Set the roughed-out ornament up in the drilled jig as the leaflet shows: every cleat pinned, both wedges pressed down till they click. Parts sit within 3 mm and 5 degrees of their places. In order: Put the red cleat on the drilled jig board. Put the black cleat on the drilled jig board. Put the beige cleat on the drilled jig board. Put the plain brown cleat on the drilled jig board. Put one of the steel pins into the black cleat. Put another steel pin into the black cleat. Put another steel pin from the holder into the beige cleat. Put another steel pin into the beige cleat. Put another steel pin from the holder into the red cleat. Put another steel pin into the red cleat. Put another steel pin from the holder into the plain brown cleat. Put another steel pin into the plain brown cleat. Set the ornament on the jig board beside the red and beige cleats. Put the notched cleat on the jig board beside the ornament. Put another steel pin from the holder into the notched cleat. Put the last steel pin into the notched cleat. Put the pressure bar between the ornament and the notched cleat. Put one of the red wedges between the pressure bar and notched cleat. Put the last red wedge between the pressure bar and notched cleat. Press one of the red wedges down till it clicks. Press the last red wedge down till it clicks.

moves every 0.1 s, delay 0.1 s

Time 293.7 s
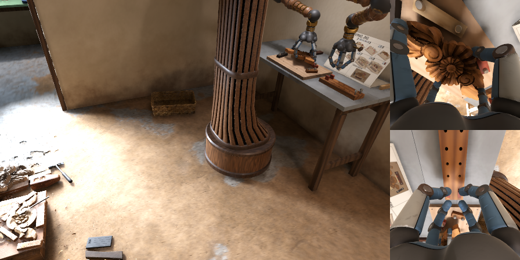C535 R735667667500600500408500538033t500474679i526500678m500526679r474500679e708554576 L707680750499600500593501536109t500563679i630502670m500435679r381501675e666591844

hold
L499499500
L499499500
hold
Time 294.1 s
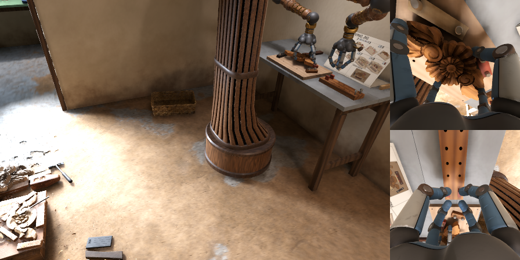C535 R735667667500600500408500538033t500474679i526500678m500526679r474500679e708554576 L707683751499600500593501537109t500563679i630502670m500435679r381501675e665593844

hold
L498498502
hold
hold
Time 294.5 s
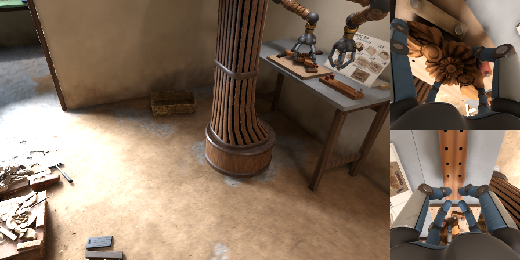C535 R735667667500600500408500538033t500474679i526500678m500526679r474500679e708554576 L707683751500600500593500537109t500563679i630502670m500435679r381501675e665593844

R499499501
hold
hold
L499499499498500499500
L500500498496501498500
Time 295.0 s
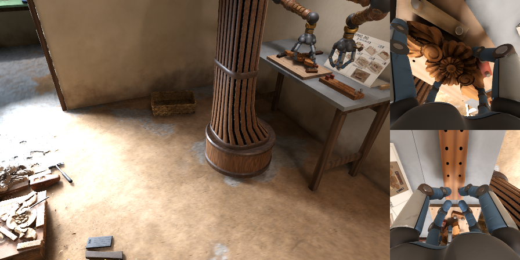C535 R735667667500600500408500538033t500474679i526500678m500526679r474500679e708554576 L707683751500600500593500537109t500563679i630502670m500435679r381501676e665593844

R498499501 L499504499497501499500
L498508500
L498508501
L498504503
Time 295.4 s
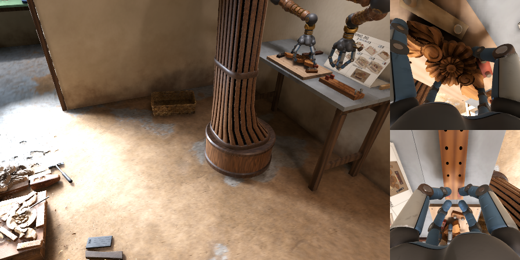C535 R735667668500600500408500538033t500474679i526500678m500526679r474500679e708554576 L707686750501600496593501536109t500563679i630502670m500435679r381501676e663595845

L498502504
L498501503
L498502502501500500500
L499504501503500501500
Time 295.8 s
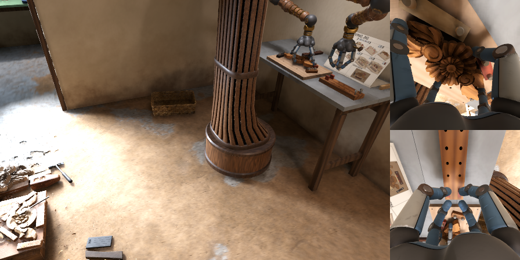C535 R735667668500600500408500538033t500474679i526500678m500526679r474500679e708554576 L707688751501600496593500536109t500563679i630502670m500435679r381501675e662595846

L500505500503500501500
L500506499503500501500
L500505499
L500503499
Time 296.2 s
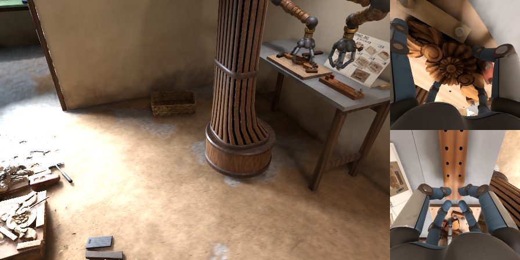C535 R735667668500600500408500538033t500474679i526500678m500526679r474500679e708554576 L707691751499600501593501536109t500563679i630502670m500435679r381501675e664596843

L499501500
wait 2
Lt500481496i494499503m503529494
L499500500t500494499i498500501m501510499r501500500
Lt500501500i500500501m500499500r500500501
Lt500501500i500500501m500499500r499500500
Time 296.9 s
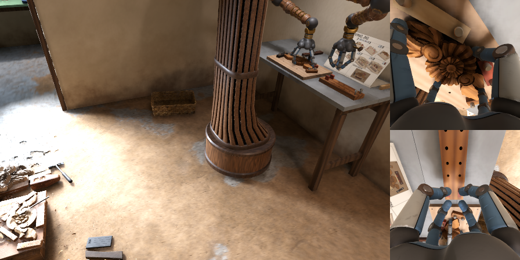C535 R735667668500600500408500538033t500474679i526500678m500526679r474500679e708554576 L708692751499600501593500536110t500563679i631502669m500434679r381501675e665597842

Lt500502500m500499500r501500500
Lt500502500m500498500r500500499
Lt500507500i501499499m500495500r496500498
L499500501500500500500t500508500i505499496m500493500r488499493
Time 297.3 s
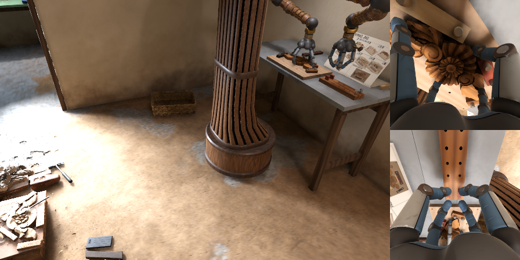C535 R735667668500600500408500538033t500474679i526500678m500526679r474500679e708554576 L708692751499600501593500536115t500566679i632502669m500432679r381501675e665596842

Lt500506500i511498491m500496500r479499487
Lt500502500i512498490m500499500r481499487
L498498500i513498489r486500490
L499490501r493500494
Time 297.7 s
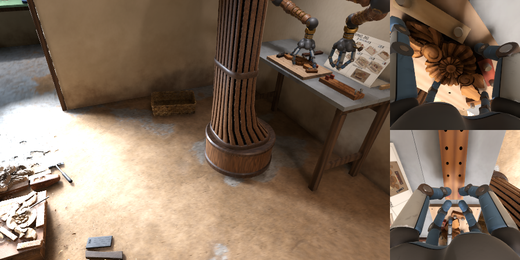C535 R735667668500600500408500538033t500474679i526500678m500526679r474500679e708554576 L708692751499600501593501536127t500573679i636501666m500427679r362500664e665596841

L500482503i506500495r496500496
L500480503i505501495
L500482502i505501496
L499489501r499500499
